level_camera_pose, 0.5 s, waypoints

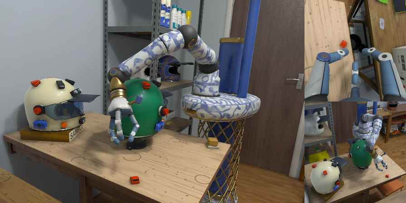R -87 284 692, 19 79 -58, -90 -9 -42, 38, tips 0 -27 147, 24 14 147, -23 14 147. Base. Camera 429, 1 21 98, 100 -5 0
R478571423519579442410491458038t500500500i500500500m500500500 B500500500

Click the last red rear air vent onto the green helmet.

R488592418518586453434475429038i499500500m501500500
